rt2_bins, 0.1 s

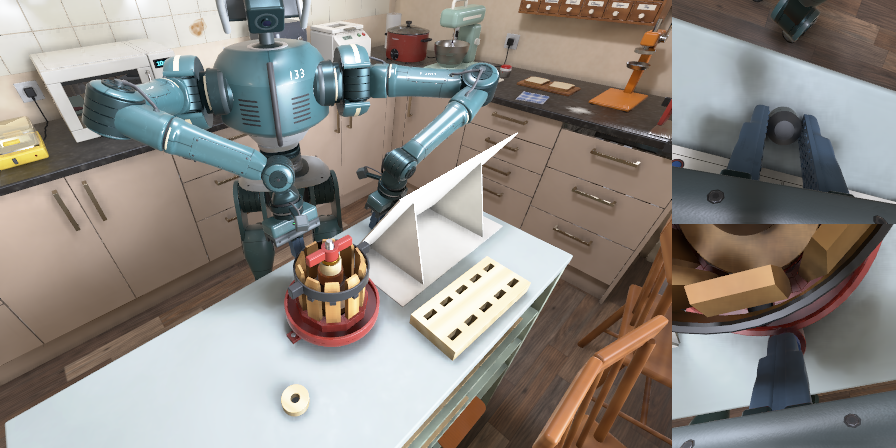R 440 12 74, 19 11 -98, 50 -87 0, 0. L 275 238 18, -21 -15 -97, -57 82 0, 25. Base. Camera 996 3 617, -77 13 -63, 18 98 -2

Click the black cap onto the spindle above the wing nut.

0 128 128 126 128 128 128 255 128 128 128 128 128 128 255 128 128 128
